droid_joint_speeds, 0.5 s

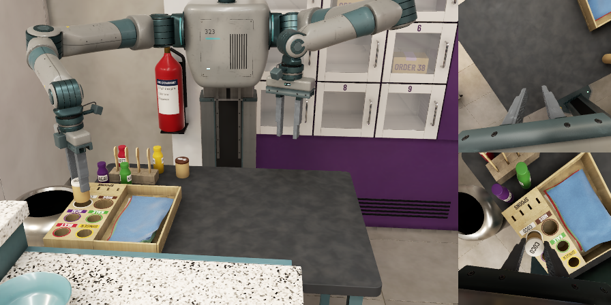R joints 95 50 -106 84 95 -78 -99, 665 -396 102, -1 1 -100, 75 67 0, 44. L joints 111 40 -111 118 -79 76 48, 529 185 199, 1 -1 -100, -43 -91 0, 38. Torso joints 718. Base. Camera 1843 41 731, -91 -2 -41, -2 100 -1

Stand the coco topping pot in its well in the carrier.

[-0.01, 0.00, 0.00, 0.00, -0.01, 0.01, 0.00, 0.67, 0.00, 0.00, 0.00, 0.00, 0.00, 0.00, 0.00, 0.70, 0.000, 0.000, 0.000, 0.000]
